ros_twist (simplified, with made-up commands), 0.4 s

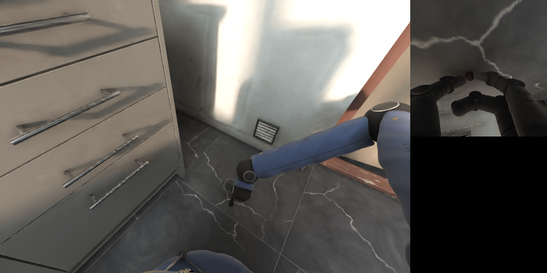R 613 -51 26, 55 8 -83, 19 96 22, 3, tips 0 -38 169, 15 0 169, -15 -25 119. Base. Head 10 45. Camera 134 12 866, 69 12 -71, 17 -99 0

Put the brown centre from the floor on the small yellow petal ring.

twist: {linear: {x: 0.002, y: 0.001, z: -0.006}, angular: {x: 0.00, y: 0.00, z: 0.00}}
gripper: {position: 0.002}
thumb: {thumb_x: 0.000, thumb_y: 0.000, thumb_z: 0.000}
index: {index_x: 0.000, index_y: 0.000, index_z: 0.000}
middle: {middle_x: 0.000, middle_y: 0.000, middle_z: 0.000}
cmd_vel: {linear: {x: 0.000, y: 0.000}, angular: {z: 0.000}}
head: {pan: 0.00, tilt: 0.00}
